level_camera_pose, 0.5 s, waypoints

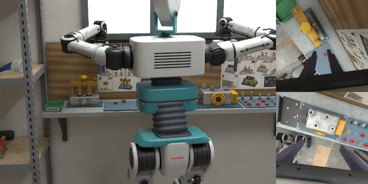R 475 410 2115, 0 100 0, 98 0 19, 128. L -216 430 2200, 0 100 0, 35 0 94, 36. Base. Camera 631, 0 25 97, 100 1 0
R619602779500600500598500519128 L446607800500600500535500594036 B500500500

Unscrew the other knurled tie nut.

L437608799500600500545500589036
